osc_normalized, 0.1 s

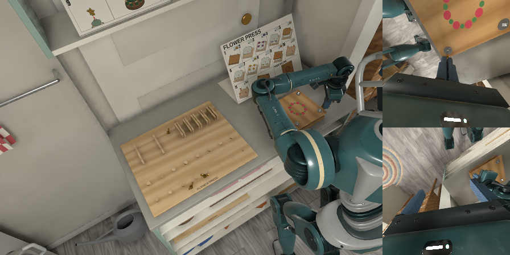R 286 -205 321, 0 0 -100, 0 100 0, 110. L 370 -55 91, 0 0 -100, 95 -32 0, 2. Base. Camera -301 538 980, 62 0 -79, -15 -98 -12

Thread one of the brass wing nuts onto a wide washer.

[0.000, 0.000, 0.000, 0.000, 0.000, 0.000, -1.00, 0.007, 0.020, -0.009, 0.000, 0.000, 0.000, 1.00, 0.000, 0.000, 0.000]
